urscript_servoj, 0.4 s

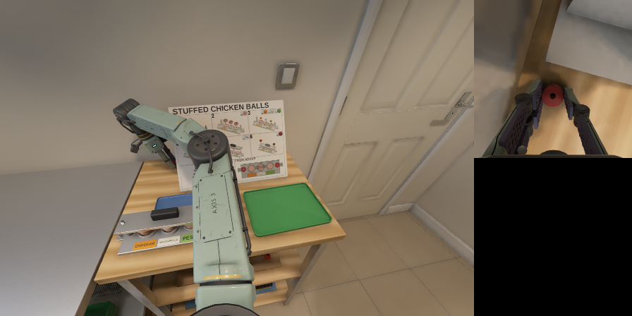R joints 7 104 -97 58 -90 102 -58, 855 174 25, 9 -30 -95, -96 -29 0, 31. Torso joints 592. Base. Camera 242 -14 476, 79 -13 -60, -17 -99 0
servoj([0.1245, 1.8235, -1.6871, 1.0141, -1.5625, 1.7769, -1.0148])
rq_move(189)
set_torso([0.592])
set_base([0.000, 0.000, 0.0000])

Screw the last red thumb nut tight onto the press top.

servoj([0.1209, 1.8348, -1.6825, 1.0041, -1.5573, 1.7877, -1.0228])
rq_move(199)
set_base([0.000, 0.000, 0.0001])
